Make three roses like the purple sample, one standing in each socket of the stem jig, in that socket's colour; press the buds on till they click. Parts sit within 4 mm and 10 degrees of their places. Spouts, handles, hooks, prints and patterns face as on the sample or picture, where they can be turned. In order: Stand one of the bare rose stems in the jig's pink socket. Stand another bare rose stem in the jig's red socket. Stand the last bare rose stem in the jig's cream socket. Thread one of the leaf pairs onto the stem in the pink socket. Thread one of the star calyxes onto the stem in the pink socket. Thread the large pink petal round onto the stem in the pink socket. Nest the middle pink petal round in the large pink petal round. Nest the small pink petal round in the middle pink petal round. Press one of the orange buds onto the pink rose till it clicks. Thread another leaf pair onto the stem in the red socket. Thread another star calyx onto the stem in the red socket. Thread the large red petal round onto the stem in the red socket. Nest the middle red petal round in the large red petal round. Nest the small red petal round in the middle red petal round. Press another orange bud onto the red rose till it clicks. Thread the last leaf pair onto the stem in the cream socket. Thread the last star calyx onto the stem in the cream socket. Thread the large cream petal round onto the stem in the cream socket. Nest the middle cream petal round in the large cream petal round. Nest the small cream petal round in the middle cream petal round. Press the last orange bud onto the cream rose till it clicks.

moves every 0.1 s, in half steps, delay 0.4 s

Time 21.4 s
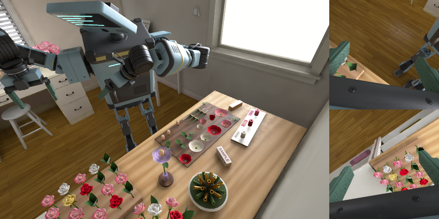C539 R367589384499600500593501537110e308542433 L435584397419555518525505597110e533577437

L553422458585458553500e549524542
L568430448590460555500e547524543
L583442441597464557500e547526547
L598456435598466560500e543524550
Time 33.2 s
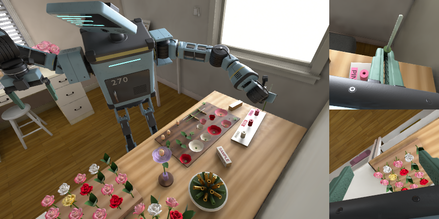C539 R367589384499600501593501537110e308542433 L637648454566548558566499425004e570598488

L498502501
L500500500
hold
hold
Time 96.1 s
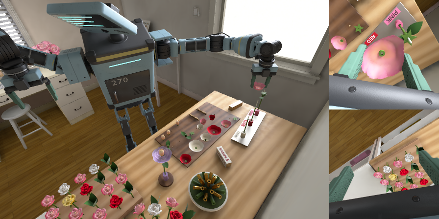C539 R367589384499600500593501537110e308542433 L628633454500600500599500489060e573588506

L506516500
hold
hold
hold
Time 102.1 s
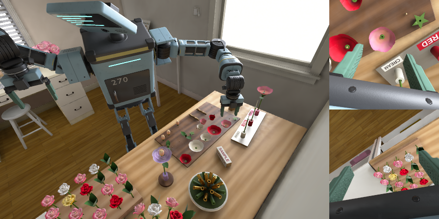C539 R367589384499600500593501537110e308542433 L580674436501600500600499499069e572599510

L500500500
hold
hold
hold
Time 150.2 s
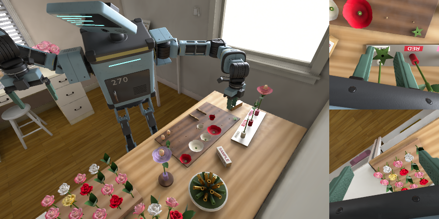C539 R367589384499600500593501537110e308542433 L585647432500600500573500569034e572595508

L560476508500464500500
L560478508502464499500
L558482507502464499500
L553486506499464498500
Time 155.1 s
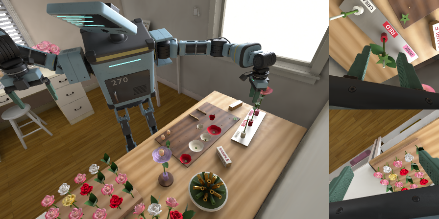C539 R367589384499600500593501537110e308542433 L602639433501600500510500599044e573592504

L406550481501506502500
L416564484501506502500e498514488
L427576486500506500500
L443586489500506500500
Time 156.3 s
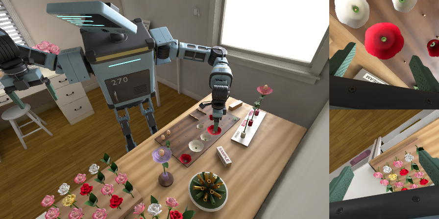C539 R367589384499600500593501537110e308542433 L559678425501600500522500598091e570606498

hold
L502512499
L502524499e500502494
L501532502
L500532500
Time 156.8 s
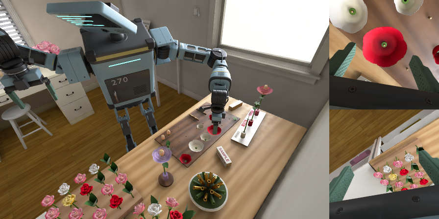C539 R367589384499600500593501537110e308542433 L559681425501600500522500597091e570607498

L500530500
L500526500
hold
L500504500
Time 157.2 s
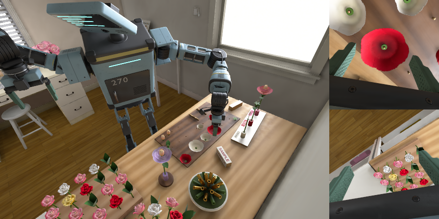C539 R367589384499600500593501537110e308542433 L559687425501600500522500597091e570609497

L500500500500500500500
L500500500500500500496
hold
hold
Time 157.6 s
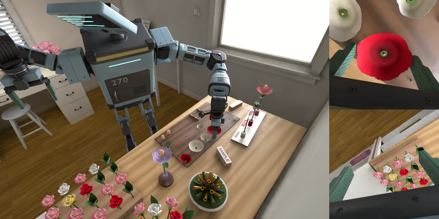C539 R367589384499600500593501537110e308542433 L559690425501600500522500597091e569610496

hold
L500498500
L500494500
L500490500500500500478
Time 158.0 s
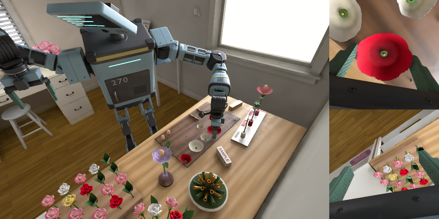C539 R367589384499600500593501537110e308542433 L559690425501600500522500597087e569610496

L500486500
L500486500501500502487
L500488500
L500488500500500500500
L499488498
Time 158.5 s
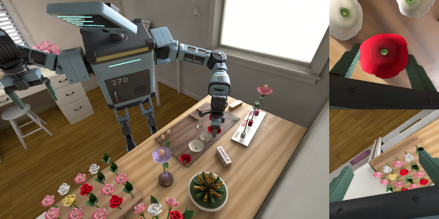C539 R367589384499600500593501537110e308542433 L559688425501600500522500597065e569610497

L500484500
L500482500
L500484500
L500492500
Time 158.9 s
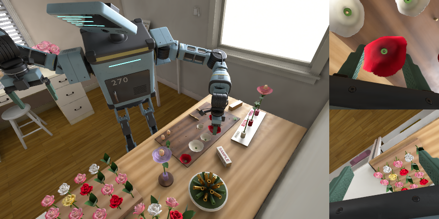C539 R367589384499600500593501537110e308542433 L559686425501600500522500597060e570609497

hold
hold
L502488499
L502472499
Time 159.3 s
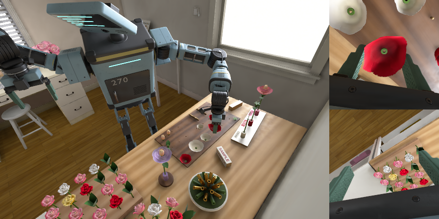C539 R367589384499600500593501537110e308542433 L559683425501600500522500597060e570608498

L505458502
L511446502
L520434503
L529430504
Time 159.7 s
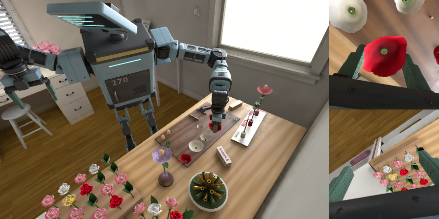C539 R367589384499600500593501537110e308542433 L559680424501600500522500597060e570607498

L540430505
L547434507e505470513
L552438509
L557440510
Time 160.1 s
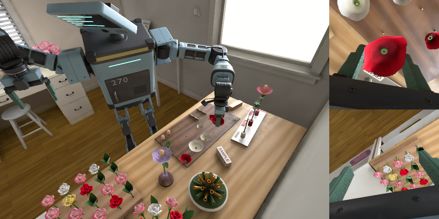C539 R367589384499600500593501537110e308542433 L564666425501600500522500597060e571602501

L562446512
L565448511
L567452510
L570456511
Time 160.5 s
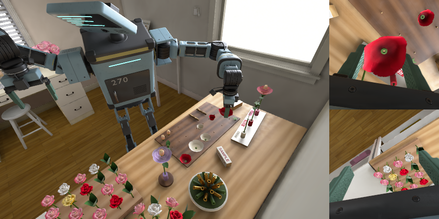C539 R367589384499600500593501537110e308542433 L575652427500600500522500598060e572596504

L572460512
L574464512
L574468512
L576472511
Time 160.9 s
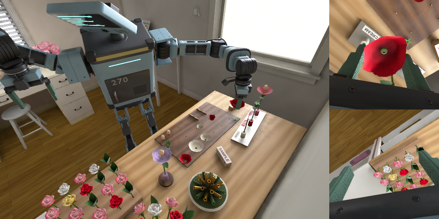C539 R367589384499600500593501537110e308542433 L589642430500600500522500598060e572594504

L577478513
L576484511e497484467
L565494511
L554504508
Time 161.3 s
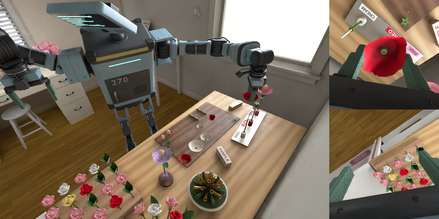C539 R367589384499600500593501537110e308542433 L608634433500600500522500598060e572592501

L532518506
L513520502
L504514501
hold
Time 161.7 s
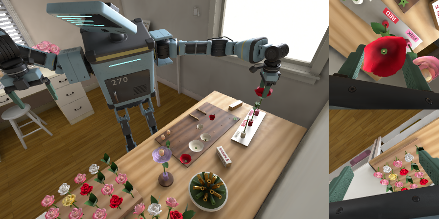C539 R367589384499600500593501537110e308542433 L620633435500600500522500598060e572589494

hold
hold
L491502499
L483504500
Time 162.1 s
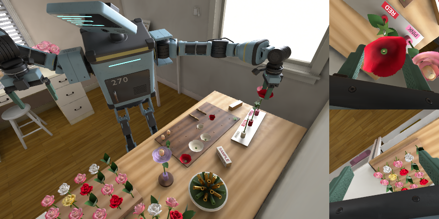C539 R367589384499600500593501537110e308542433 L622636435500600500522500598060e571590493

L477506502
L477506500
L482510498
L489512500
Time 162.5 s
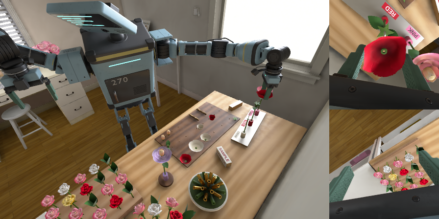C539 R367589384499600500593501537110e308542433 L620636435500600500522500597060e572591494

L496512501
L500510500
L500510500
L500510500
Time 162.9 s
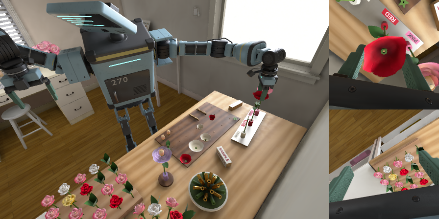C539 R367589384499600500593501537110e308542433 L616638435500600500522500598060e572592498

L500510500
L500512500
L498514501
L498514501
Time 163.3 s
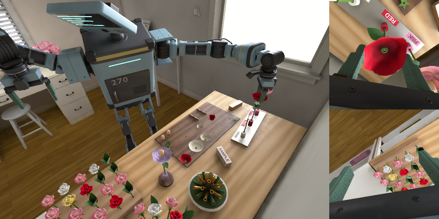C539 R367589384499600500593501537110e308542433 L616641435500600500522500598060e572593498

L500514500
L500514500
hold
L500502500
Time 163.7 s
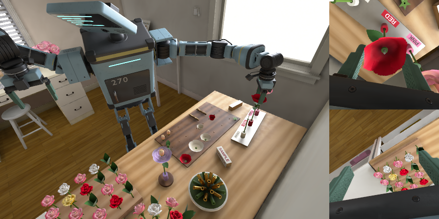C539 R367589384499600500593501537110e308542433 L616643435500600500522500598060e572594498

hold
hold
hold
L500500500500500500532
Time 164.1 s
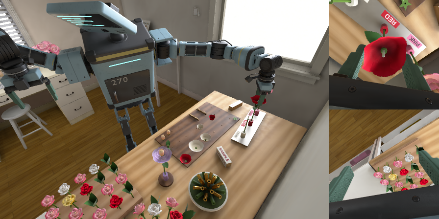C539 R367589384499600500593501537110e308542433 L616645435500600500522500598060e572594498

hold
hold
hold
hold
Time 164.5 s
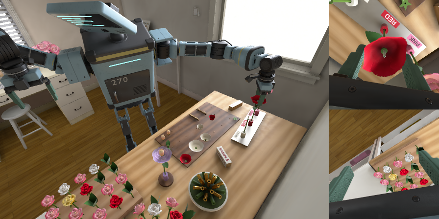C539 R367589384499600500593501537110e308542433 L616645435500600500522500598069e572594498

hold
hold
hold
hold
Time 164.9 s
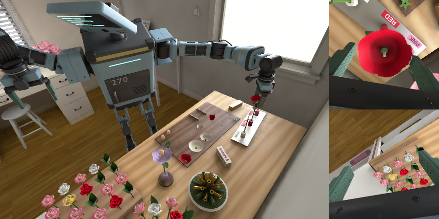C539 R367589384499600500593501537110e308542433 L616645435500600500522500598092e572594498

hold
hold
hold
hold
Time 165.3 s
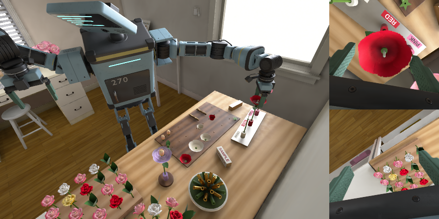C539 R367589384499600500593501537110e308542433 L616645435500600500522500598092e572594498

hold
hold
hold
L500482500
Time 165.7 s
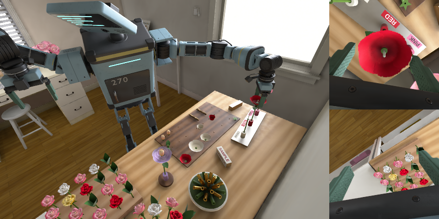C539 R367589384499600500593501537110e308542433 L616645435500600500522500598092e572594498

L497462499500504500500
L481454490500516500500
L463460479502528499500
L444476469502534499500
L431494461500536500477e501496496
L420508454500536500500e499500492
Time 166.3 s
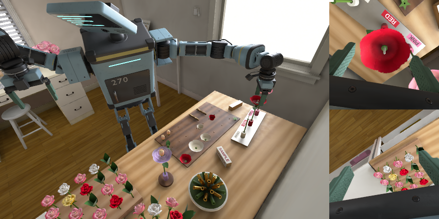C539 R367589384499600500593501537110e308542433 L615640435500600500525500597092e572592498

L415514452500534500500e498506484
L412522451501534502500e496510476
L413526453501534502500
L412528451501532502500
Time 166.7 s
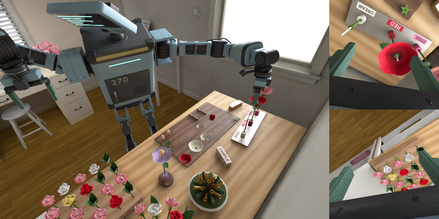C539 R367589384499600501593501537110e308542433 L602636428501600500549499587085e572592497

L413532453500532500500
L415532452498532501500
L415534452500530500500
L415536452500530500500e484514450
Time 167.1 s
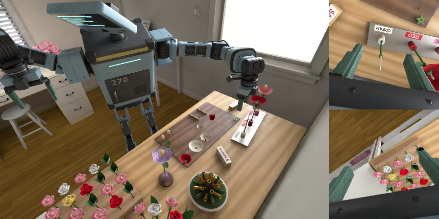C539 R367589384499600500593501537110e308542433 L581642415501600501571499570069e571595491

L415536454501532502500e482512449
L415536454501532502500
L415538452498530501500
L415542454500530500500
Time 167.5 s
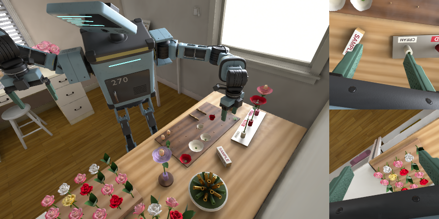C539 R367589384499600500593501537110e308542433 L562649405501600500586499551069e568598481

L417542453500532500500
L417544453500532500500
L420546454500532500500e456518443
L421546456498532501500
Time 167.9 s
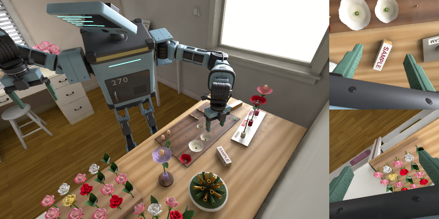C539 R367589384499600500593501537110e308542433 L546656396501600500595499532069e562603468

L422548456498534501500
L429552462500534500500
L439550467500532500500
L462544477498526501500
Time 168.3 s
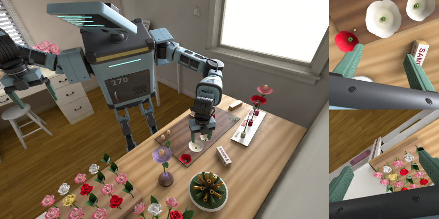C539 R367589384499600500593501537110e308542433 L526667384501600500600499505069e552608456

L482538492500518500500
L495522498500508500500
hold
hold
